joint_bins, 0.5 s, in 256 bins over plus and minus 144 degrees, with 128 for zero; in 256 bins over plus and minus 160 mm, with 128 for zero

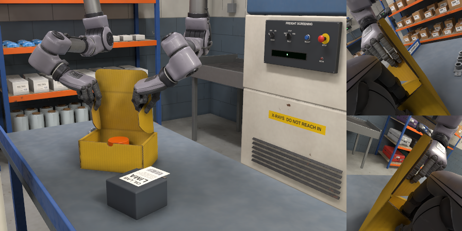R joints -11 -7 109 46 -103 -75, 275 -76 194, -19 25 -95, 7 97 24, 0, tips 13 40 124, 21 51 124, 5 53 127, -12 43 55, -28 40 51. L joints -11 -2 110 51 -102 -74, 275 100 193, -19 -25 -95, -7 97 -24, 0, tips 13 -38 123, 21 -50 124, 5 -52 127, -12 -43 55, -28 -40 51. Torso joints 704. Base. Camera 1466 542 505, -93 -27 -26, -28 96 -1

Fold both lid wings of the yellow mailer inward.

140 131 109 131 127 140 1 128 128 128 128 129 129 128 127 127 128 128 128 128 128 128 140 129 108 130 126 139 0 128 128 128 128 128 128 128 128 128 128 128 128 128 128 128 128 128 128 128
